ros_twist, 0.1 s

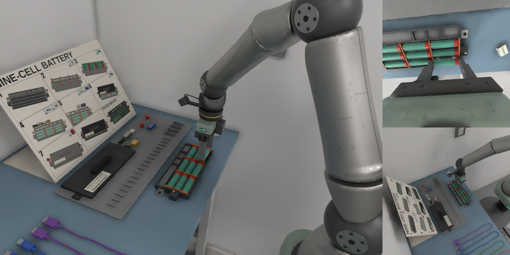R 412 -236 841, 0 0 -100, 1 -100 0, 64. Camera 229 459 1379, 27 -80 -54, -93 -37 8

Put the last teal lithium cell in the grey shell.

twist: {linear: {x: 0.001, y: -0.001, z: -0.023}, angular: {x: 0.00, y: 0.00, z: 0.00}}
gripper: {position: 0.055}
